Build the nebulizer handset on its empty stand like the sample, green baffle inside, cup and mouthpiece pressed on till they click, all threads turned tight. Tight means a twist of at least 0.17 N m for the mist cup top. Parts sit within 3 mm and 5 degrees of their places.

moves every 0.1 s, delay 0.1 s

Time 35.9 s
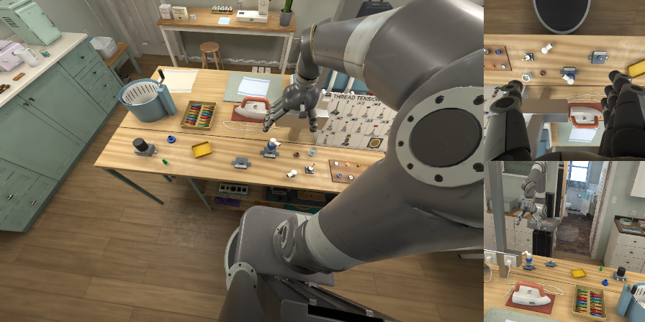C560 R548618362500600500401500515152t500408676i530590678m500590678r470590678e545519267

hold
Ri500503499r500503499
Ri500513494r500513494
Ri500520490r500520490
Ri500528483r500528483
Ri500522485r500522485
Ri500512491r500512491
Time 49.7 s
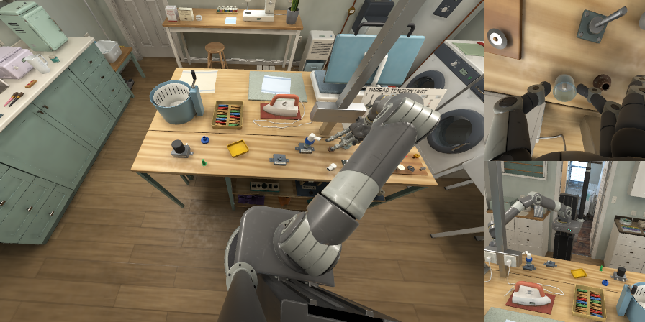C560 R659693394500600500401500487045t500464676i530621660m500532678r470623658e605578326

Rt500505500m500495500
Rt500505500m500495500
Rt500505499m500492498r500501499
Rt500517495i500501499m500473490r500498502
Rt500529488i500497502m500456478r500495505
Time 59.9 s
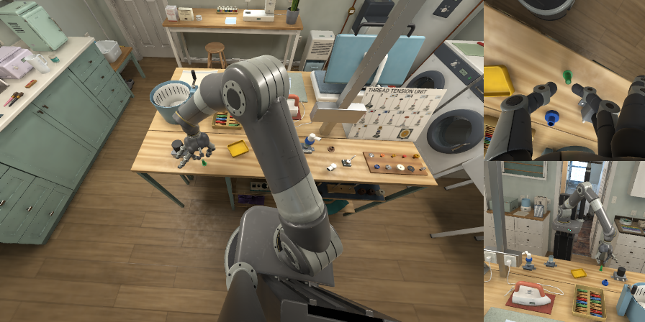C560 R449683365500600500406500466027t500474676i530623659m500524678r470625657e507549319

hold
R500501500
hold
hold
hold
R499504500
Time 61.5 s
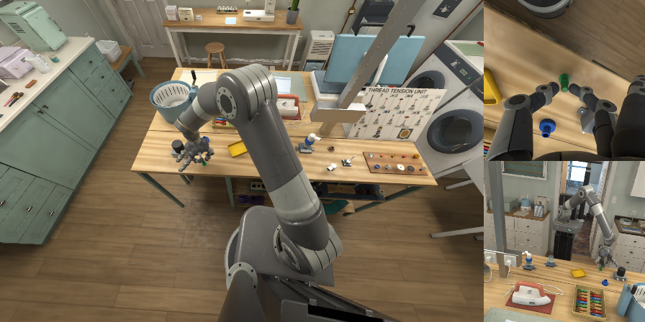C560 R447691365500600500406500466015t500479676i530622659m500517678r470625657e503554322

Rt500504500m500495500
Rt500501500m500499500
Rt500502499i500502498m500496498r500499501
Rt500505498i500498501m500491496r500494505
Rt500508497i500494505m500487495r500493506
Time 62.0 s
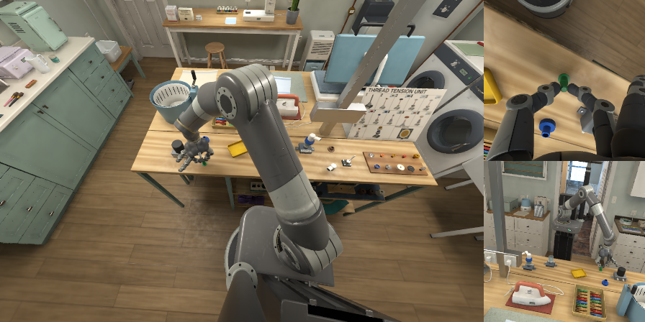C560 R447691365500600500406500466010t500481676i530620661m500515678r470623658e503554322

R501499500i500492506m500488495r500492506
R501493500t500509497i500494505m500487495r500492506
R502487500i500496503r500492506
R509481500i500498501r500492505
R520479500r500492505
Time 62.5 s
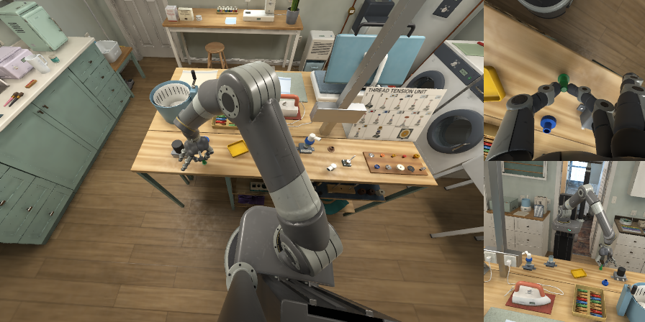C560 R449686366500600500406500465009t500482675i530610669m500514678r470611667e506551320

R534481501r500492505
R545486503i500496502m500486494r500492505e525480490
R550489503i500494503r500492505
R550490502i500494503r500492504
R551490502i500494503
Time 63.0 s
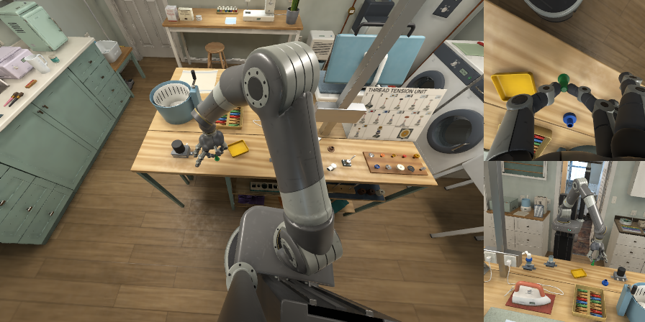C560 R472678367499600500406500465008t500482675i530603672m500514678r470599675e520540315

R551490503i500494503
R550490503i500494503r500498501
R550490503
R551490503
R551490503
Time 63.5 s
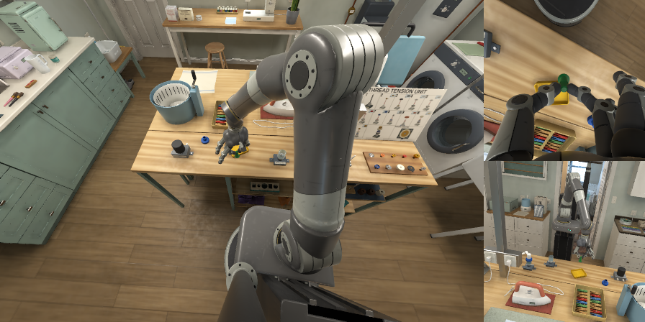C560 R500673368499600500406500465008t500482675i530596676m500514678r470595676e535533309

R551490502
R551490503
R551490503
R551490503
R550490502
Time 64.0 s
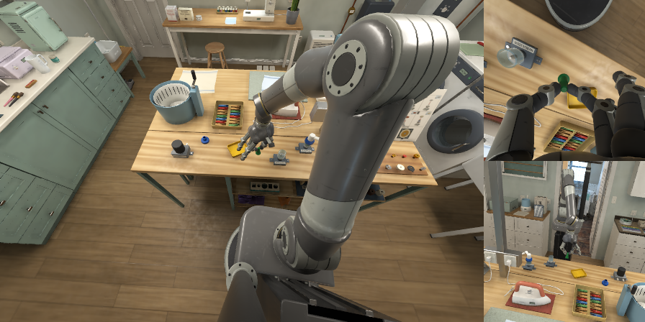C560 R528667370499600500406500465008t500482675i530596676m500514678r470595676e546528302

R549490502
R546491502
R542494503
R534500502
R525505501
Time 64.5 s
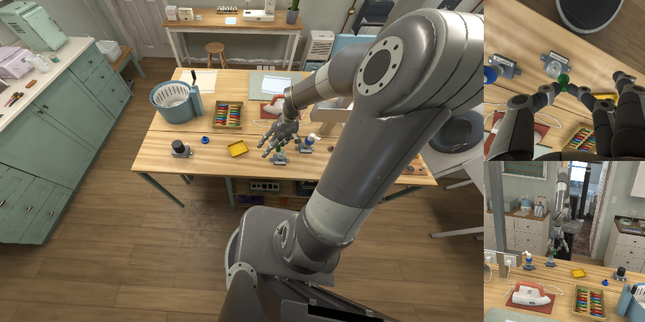C560 R552664371499600500406499465008t500482675i530596676m500514678r470595676e554527299

R514507501
R507508501
R503506500
R501503500
hold
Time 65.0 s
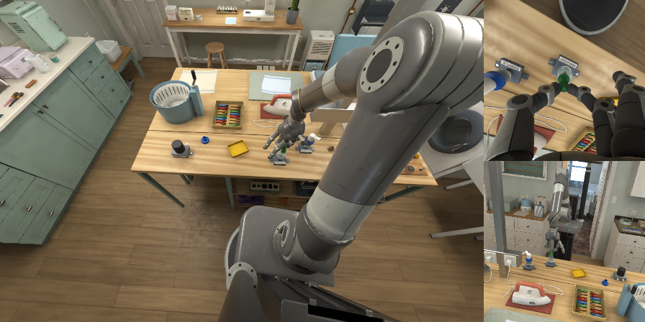C560 R556667371500600500406500466008t500482675i530596676m500514678r470595676e556529301

hold
hold
R499500500
R499502500
R499505499
R499508499
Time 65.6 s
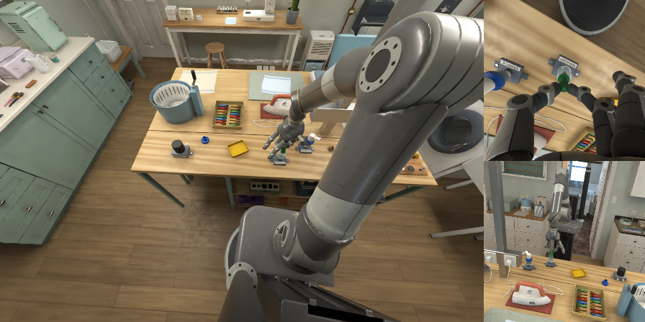C560 R556668371500600500406500465008t500482675i530596676m500514678r470595676e556529301

R499509500
R499509500
R499508500
R500508499
R500509499
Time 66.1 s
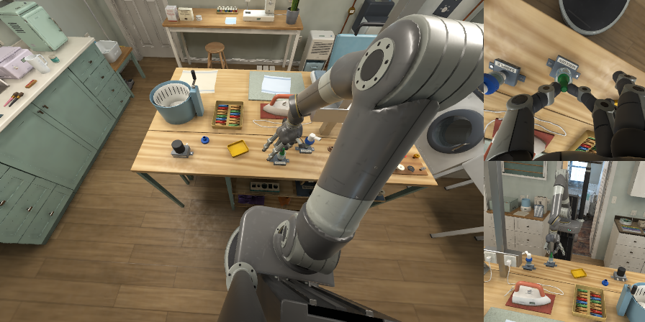C560 R555673371500600500406500465008t500482675i530596676m500514678r470595676e556531305

R500509500
R500508501
R500507500
R500506500
hold
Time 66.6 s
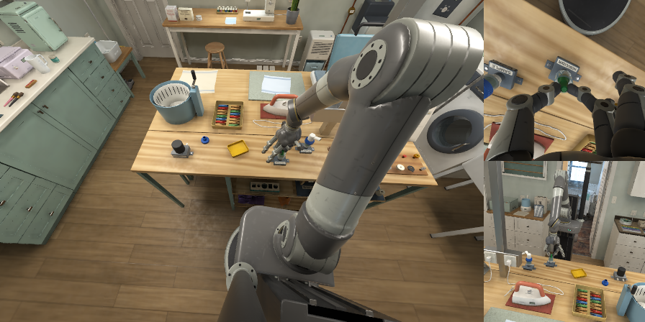C560 R555677371500600500406500466008t500483675i530596676m500514678r470595676e557532308

R500503500
hold
hold
R500501500500499501500t500504499i500499500m500493498e497500501
R500499500499498501500t500500501i500499500m500499500e497500500
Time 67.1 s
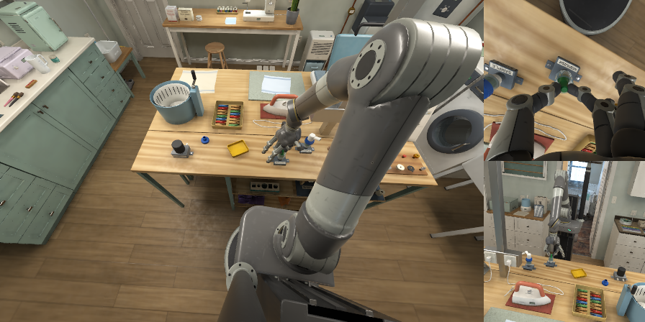C560 R555677371500600500406500465008t500483675i530596676m500514678r470595676e556532308

Rt500498500i500501500m500501500
R500500500500500500500t500497499i500501500m500502499
R501500500t500496499m500503499
Rm500503500
Rt500498500i500506497m500504500r500507497
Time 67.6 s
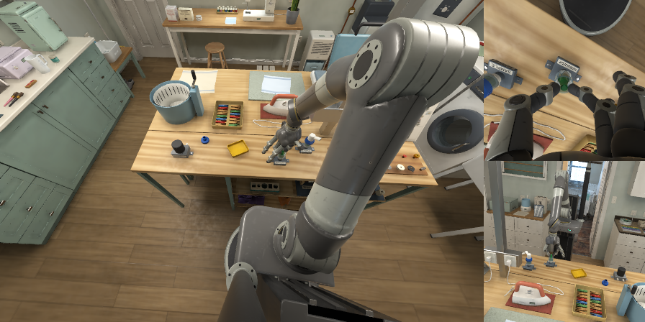C560 R556677371500600500407500464016t500479675i530596676m500518678r470595676e556532307

R500499500t500496501i500515491m500506501r500516491
R500494500t500491501i500520487m500510500r500520488
R499487500t500491501i500516489m500509500r500519487
R492482502500501500500i500513491r500514490
R482482505500502500500i500509494r500509493
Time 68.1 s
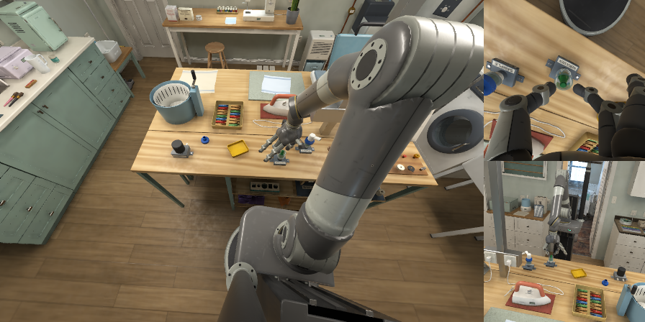C560 R554672372500600500406500465035t500470676i530618662m500528678r470619662e554530304

R468490510500504500500i500506495r500505496
R457498514500506500500r500502498
R453503516500508500500i500503497
R453505516500509500500i500505496
R453506515500509500500r500503497
